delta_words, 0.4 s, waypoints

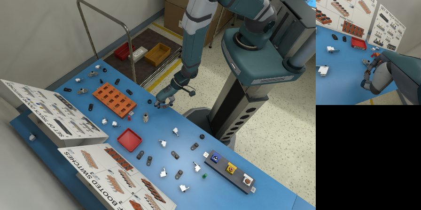R 46 802 489, 0 99 -17, -97 -4 -23, 5, tips 18 32 106, 18 59 108, 7 44 66. Base. Camera 870, 2 85 53, 100 -2 0

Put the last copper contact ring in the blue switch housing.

R right 83 up 5 near 91 ccw 16 close 4t500501499i501496498m500500499 B500500500
